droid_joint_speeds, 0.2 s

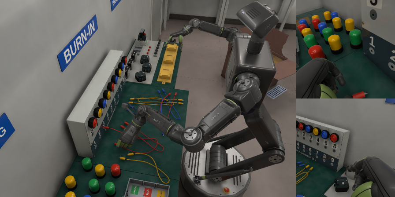R joints -5 71 16 110 106 -52 -2, 446 -325 235, 13 55 -83, 92 25 31, 72, tips 15 -12 123, 16 105 124, 6 44 75, -10 40 66, -21 39 60. L joints 56 46 -70 84 23 -83 132, 597 370 41, 43 -6 -90, -15 -99 0, 10, tips 18 -29 107, 18 -65 108, 6 -43 74, -10 -40 66, -21 -39 59. Torso joints 403. Base. Camera 281 1063 1030, 17 -72 -67, -97 -24 1

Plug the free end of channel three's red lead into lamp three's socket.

[0.00, 0.00, 0.01, 0.00, 0.00, 0.00, 0.00, 0.25, 0.000, 0.000, 0.000, 0.000, 0.000, 0.000, 0.000, 0.000, 0.000, 0.000, 0.000, 0.000, 0.000, 0.000, 0.000, -0.08, -0.04, -0.01, -0.09, -0.07, 0.09, 0.04, 0.89, 0.000, 0.000, 0.000, 0.000, 0.000, 0.000, 0.000, 0.000, 0.000, 0.000, 0.000, 0.000, 0.000, 0.000, 0.000, 0.000, 0.000, 0.000, 0.00]
